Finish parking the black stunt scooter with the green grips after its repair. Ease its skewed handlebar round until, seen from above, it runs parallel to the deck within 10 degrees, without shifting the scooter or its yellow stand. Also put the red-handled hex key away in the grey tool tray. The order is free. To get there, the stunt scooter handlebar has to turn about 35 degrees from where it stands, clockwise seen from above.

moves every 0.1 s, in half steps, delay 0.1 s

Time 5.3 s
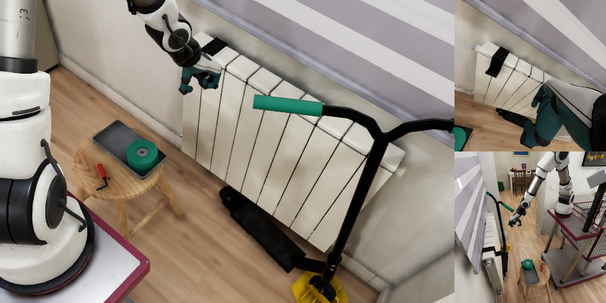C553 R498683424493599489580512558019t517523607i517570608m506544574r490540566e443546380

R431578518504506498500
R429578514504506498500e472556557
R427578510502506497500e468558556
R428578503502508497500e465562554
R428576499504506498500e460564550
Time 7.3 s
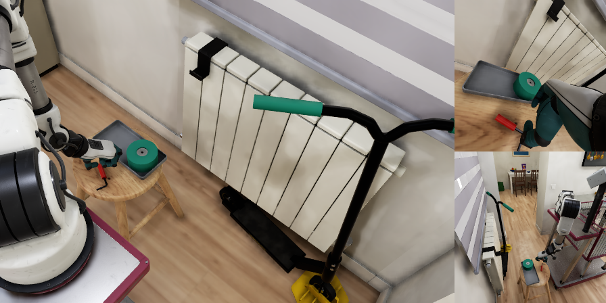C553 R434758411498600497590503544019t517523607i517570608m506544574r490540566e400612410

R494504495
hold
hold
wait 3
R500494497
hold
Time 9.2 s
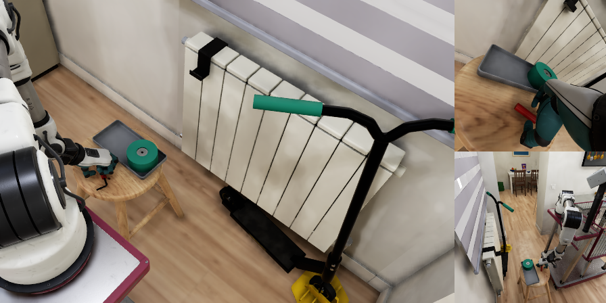C553 R430774415502600492589502545019t517523607i517570608m506544574r490540566e395628409

hold
hold
Rt501505500i500495500
hold
Ri501495500
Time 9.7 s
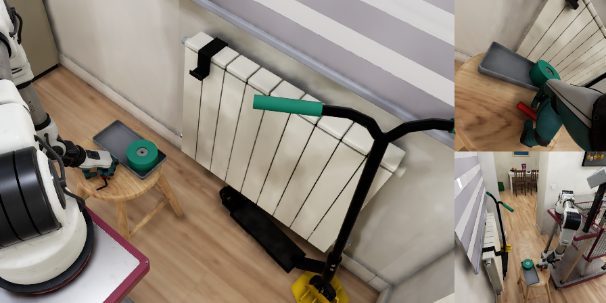C553 R430775415502600492589502545013t517527607i517567608m506544574r490540566e395629409

Ri501495500
Rt500501500i501495500
Rt500502500i500495500
Rt500503500i500495500
Rt500504500i500495500
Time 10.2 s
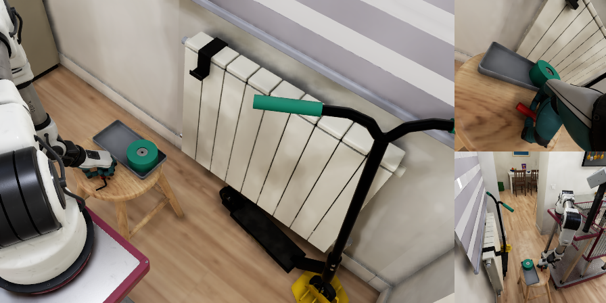C553 R430775415502600492589502545006t517530607i518559608m506544574r490540566e395629409

Rt500504500i501494500
Rt500500499i500498499
R498498499t501503497i501495496m500500498r500500498
Rt501507496i502493495m500500497r500500497
Rm500500497r500500497
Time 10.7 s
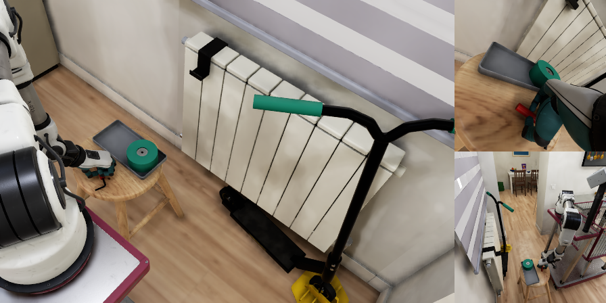C553 R430775415502600492589502545004t518532607i519558608m506544572r490540565e395629409

Ri501492495m500500497r500500497
Rm500500497r500500497
Rm500500497r500500497
hold
R500496500m500500497r500501497
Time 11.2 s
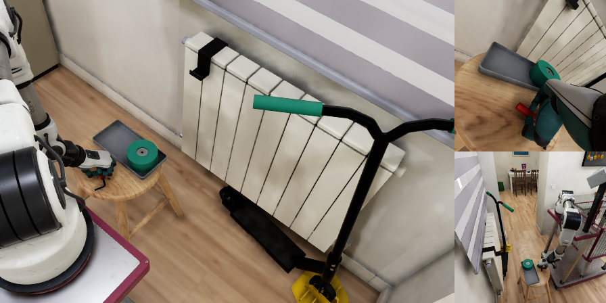C553 R430775415502600492589502545004t518532607i518558608m506544568r490540560e395629409

R500482500
R500466500m500500497r500501497
R501448508500496500500
R504440521498490499500
R509452544498480499500m500501498r500501499
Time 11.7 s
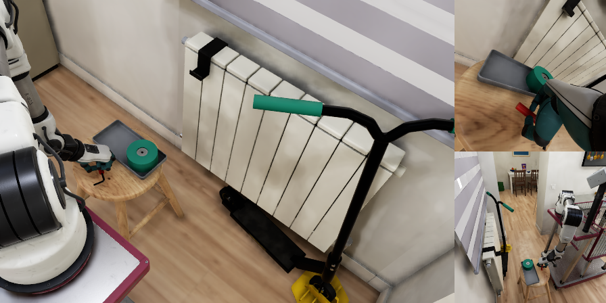C553 R430766417503600492588501548004t518532607i518558608m507544564r490542556e395619409

R513474562500470500500
R516488569500466500500
R514494571500464500500
R513494570502464501500
R512496567502466501500
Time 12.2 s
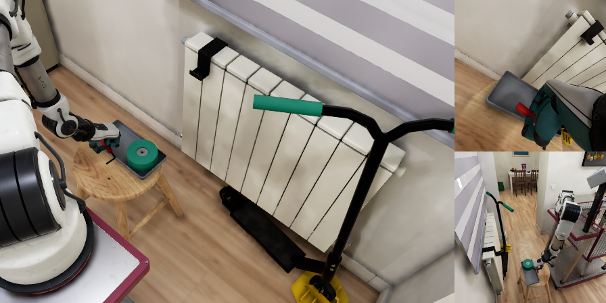C553 R434762436505600493568502573005t518532607i518558608m506545562r490543556e401616411

R511498558501472498500
R512504551501478498500
R508512536502488501500
R504516521
R500510510
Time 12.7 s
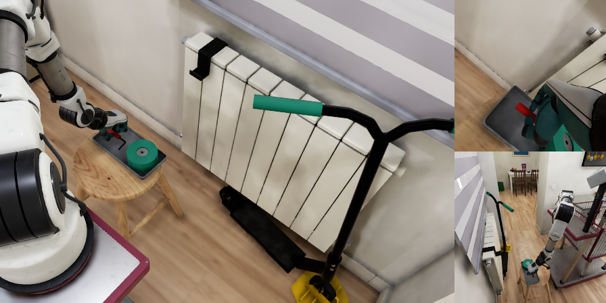C553 R437765448506600494556502583005t518532607i518558608m506545562r490543556e407619414

R499502502
hold
hold
R500510500
R500524500
R500530500
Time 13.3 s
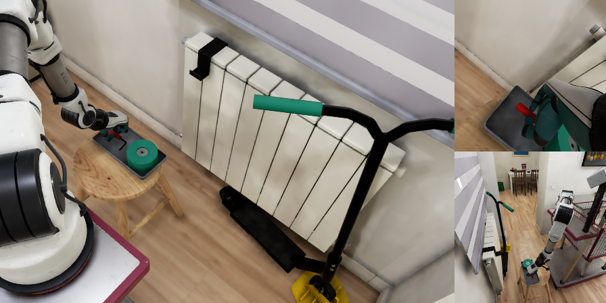C553 R437769448506600494556501583005t518532607i518558608m506545562r490543556e407623414

R500528500t499507495
R500520497
R500516497t499505498i501494497
R500506500t500501499i501497499
R500500500t501499500i500501500
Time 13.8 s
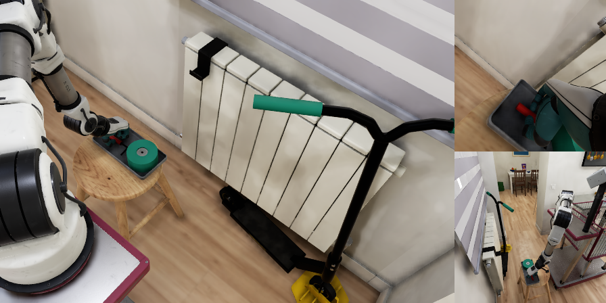C553 R437774448506600494556501583005t518532607i518559608m506545562r490543556e407629414

Rt501496502i500503500
Rt500494502i499505500
Rt499493500i499508499m500499505r500498504
Rt499498498i499506499m500499506r500497506
Rt499501498m500501507r500498506
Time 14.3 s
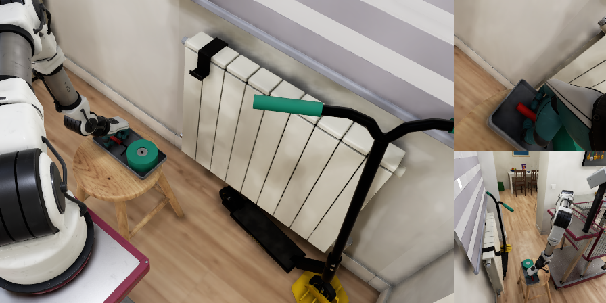C553 R437774448506600494556501583015t518525607i517566608m507544567r490541559e407629414

Ri500501500m500500506r500500506
Ri500499500m500499505
hold
Rm500500502r500500501
hold
R500494500
